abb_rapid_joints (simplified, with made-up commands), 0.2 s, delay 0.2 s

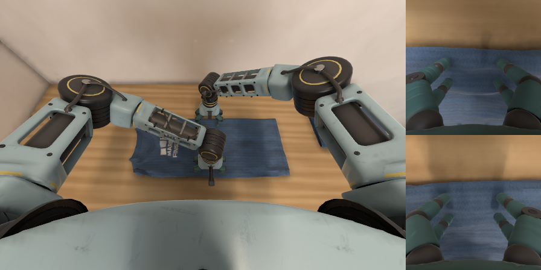R joints 86 5 -121 65 -80 60 -32, 509 -28 39, 0 0 -100, 0 -100 0, 70, tips 18 -43 131, 19 43 131, -19 43 131, -19 -43 131. L joints 78 9 -114 109 69 -71 16, 286 -25 43, 0 0 -100, 0 100 0, 69, tips 18 42 131, 19 -43 131, -19 -43 131, -19 43 131. Torso joints 755. Base. Head 0 62. Camera 119 0 636, 47 0 -88, 0 -100 0
T_ROB_R: MoveAbsJ [85.9,5.4,-121.2,65.2,-79.6,59.8,-32.0], v10, fine, tool0;
T_ROB_R: g_MoveTo 69.7;
T_ROB_R: Set_thumb [18.4,-43.2,131.4];
T_ROB_R: Set_index [18.6,42.7,131.2];
T_ROB_R: Set_middle [-18.6,42.7,131.2];
T_ROB_R: Set_ring [-18.6,-42.6,131.3];
T_ROB_L: MoveAbsJ [77.9,9.1,-113.6,109.1,69.3,-70.9,16.1], v10, fine, tool0;
T_ROB_L: g_MoveTo 69.0;
T_ROB_L: Set_thumb [18.4,42.5,130.9];
T_ROB_L: Set_index [18.6,-42.7,131.0];
T_ROB_L: Set_middle [-18.6,-42.8,130.9];
T_ROB_L: Set_ring [-18.6,42.8,131.0];
Set_torso [754.9];
Set_base [0.0,0.0,0.0];
Set_head [0.0,62.0];

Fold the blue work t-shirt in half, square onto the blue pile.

T_ROB_R: MoveAbsJ [84.3,4.6,-121.5,63.3,-80.0,58.9,-32.6], v40, fine, tool0;
T_ROB_R: g_MoveTo 70.0;
T_ROB_R: Set_thumb [18.4,-42.7,131.4];
T_ROB_R: Set_index [18.6,42.8,131.2];
T_ROB_R: Set_middle [-18.6,42.3,131.2];
T_ROB_R: Set_ring [-18.6,-42.8,131.3];
T_ROB_L: MoveAbsJ [76.1,8.2,-114.8,106.8,67.7,-69.6,15.8], v50, fine, tool0;
T_ROB_L: g_MoveTo 69.3;
T_ROB_L: Set_thumb [18.4,42.4,130.9];
T_ROB_L: Set_index [18.6,-42.4,131.0];
T_ROB_L: Set_middle [-18.6,-42.5,130.9];
T_ROB_L: Set_ring [-18.6,42.5,131.0];
Set_base [0.1,0.0,0.0];
Set_head [-0.1,61.9];
